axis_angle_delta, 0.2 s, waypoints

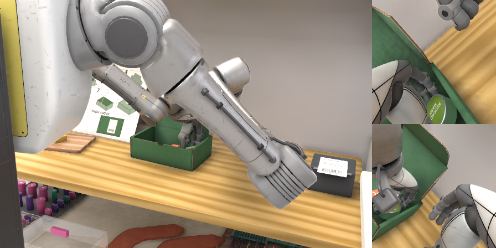R 588 -347 151, 13 2 -99, 99 11 13, 48, tips 13 19 134, 25 83 136, 7 83 135, -12 84 132. L 660 -245 46, 2 -1 -100, -94 35 -2, 50, tips 12 -12 134, 26 -78 136, 7 -79 135, -12 -71 131. Base. Camera -566 -444 540, 93 16 -31, 18 -98 3

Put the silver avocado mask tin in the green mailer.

right position: 0.0 0.0 0.0; gripper: 4.8; thumb: 0.0 0.0 0.0; index: 0.0 0.0 0.0; middle: 0.0 0.0 0.1; ring: 0.0 0.0 0.0
left position: 0.2 0.3 -1.6; rotation: -0.38 -0.92 0.02 0.8; gripper: 3.5; thumb: 0.1 -2.1 -0.3; index: -0.1 1.4 -0.4; middle: 0.0 0.6 -0.2; ring: 0.0 -0.1 0.0
base: 0.0 0.0 0.0
